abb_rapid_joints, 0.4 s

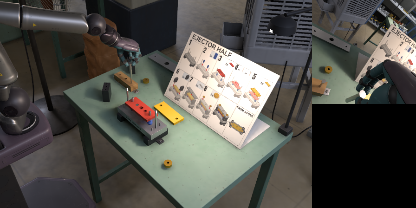R joints 33 -1 10 106 10 35 -14, 495 -145 191, 6 -1 -100, 97 -25 6, 8, tips 15 34 124, 24 56 125, 6 58 125, -10 42 58, -22 41 53. Torso joints 555. Base. Camera -164 -1069 918, 50 58 -64, 76 -65 0
MoveAbsJ [32.9,-0.7,10.1,105.5,9.7,35.2,-13.8], vmax, fine, tool0;
g_MoveTo 8.4;
Set_thumb [15.0,33.6,124.2];
Set_index [23.6,56.1,125.3];
Set_middle [6.1,58.0,125.1];
Set_ring [-10.3,42.0,58.1];
Set_little [-21.8,41.4,52.7];
Set_torso [555.4];
Set_base [0.0,0.0,0.0];

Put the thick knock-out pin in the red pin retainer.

MoveAbsJ [39.6,-1.4,2.2,103.9,8.6,37.0,-12.8], vmax, fine, tool0;
g_MoveTo 0.0;
Set_thumb [15.3,40.9,122.1];
Set_index [23.2,53.4,124.4];
Set_middle [6.0,54.5,123.6];
Set_ring [-10.6,42.1,58.2];
Set_little [-21.2,40.6,53.4];
Set_base [-0.1,-0.2,0.0];
